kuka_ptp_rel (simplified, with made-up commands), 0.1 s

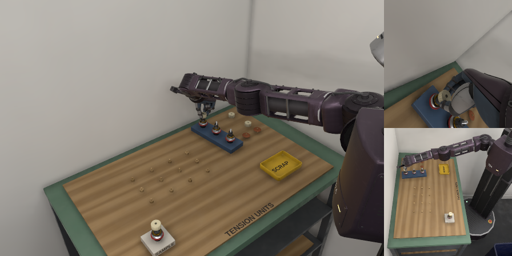R joints 75 34 -82 7 50 -77 93, 524 -551 88, 0 0 -100, -37 -93 0, 16, tips 10 24 104, 17 54 105, 3 52 105, -9 36 47, -18 35 43. Torso joints 728. Base. Camera 292 563 837, 20 -79 -58, -97 -23 -2

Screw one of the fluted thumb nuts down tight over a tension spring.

PTP_REL {A1 -1.16, A2 5.05, A3 0.63, A4 11.11, A5 -0.98, A6 -3.73, A7 4.80}
GRIP(1.2)
SET_thumb({thumb_x -1.0, thumb_y -4.8, thumb_z 3.6})
SET_index({index_x 0.4, index_y 3.8, index_z 2.3})
SET_middle({middle_x 0.1, middle_y 2.8, middle_z 1.7})
SET_torso({t1 1.8})
